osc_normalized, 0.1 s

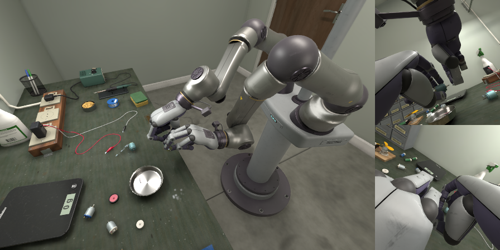R 655 263 83, 19 13 -97, 94 27 22, 0, tips 16 42 113, 23 55 114, 5 32 79, -11 28 71. L 624 297 100, 89 9 -45, -43 -18 -89, 15, tips 17 -35 137, 24 -67 138, 5 -67 138, -11 -28 70. Camera 593 657 524, -5 -73 -68, -100 8 0

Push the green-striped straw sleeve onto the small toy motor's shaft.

[-0.009, 0.006, 0.007, 0.000, 0.000, 0.000, 0.99, 0.000, 0.000, 0.000, 0.000, 0.000, 0.000, 0.000, 0.000, 0.000, 0.000, 0.000, 0.000, 0.000, 0.000, 0.000, 0.000, 0.000, 0.000, 1.00, 0.000, 0.000, 0.000, 0.000, 0.000, 0.000, 0.000, 0.000, 0.000, 0.000, 0.000, 0.000]
